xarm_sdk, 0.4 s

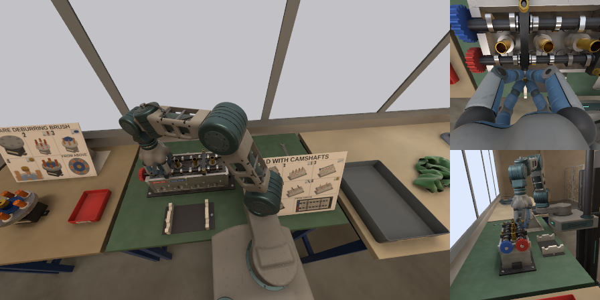R 410 384 195, 0 0 -100, -72 -70 0, 9, tips 0 -14 157, 14 0 157, 0 14 157, -13 0 157. Base. Head -6 49. Camera 18 155 743, 66 -7 -75, -10 -99 0
arm.set_servo_cartesian([410.3, 384.0, 194.8, 179.7, -0.1, -45.7])
arm.set_gripper_position(50)
arm.move_thumb(0.0, -14.2, 157.3)
arm.move_index(14.0, 0.0, 157.0)
arm.move_middle(0.0, 14.3, 157.1)
arm.move_ring(-12.8, 0.0, 156.9)
base.move(0.0, 0.0, 0.0)
head.move(-5.8, 48.7)

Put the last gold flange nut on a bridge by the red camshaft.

arm.set_servo_cartesian([409.4, 384.4, 186.5, 179.8, -0.1, -40.6])
arm.set_gripper_position(0)
arm.move_thumb(0.0, -4.8, 152.6)
arm.move_index(-0.2, 0.0, 149.5)
arm.move_middle(1.0, -0.7, 149.1)
arm.move_ring(0.9, 0.0, 149.5)
head.move(-6.0, 48.7)
